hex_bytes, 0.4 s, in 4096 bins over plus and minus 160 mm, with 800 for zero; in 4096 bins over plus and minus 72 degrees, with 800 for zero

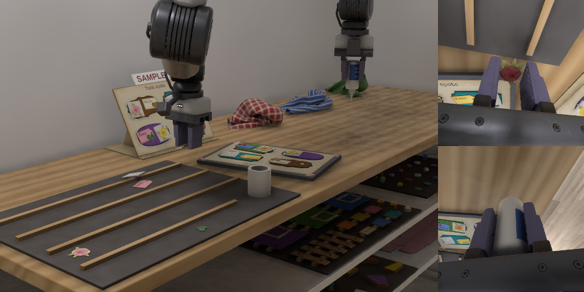R 341 256 1634, 0 100 0, 98 0 -22, 31. L -69 371 1409, 0 100 0, -78 0 62, 28. Base. Camera 441, 0 26 97, 100 0 0

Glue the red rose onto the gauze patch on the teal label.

800800800800800800B3D2E775390A7F57FE8F5BBD800800800
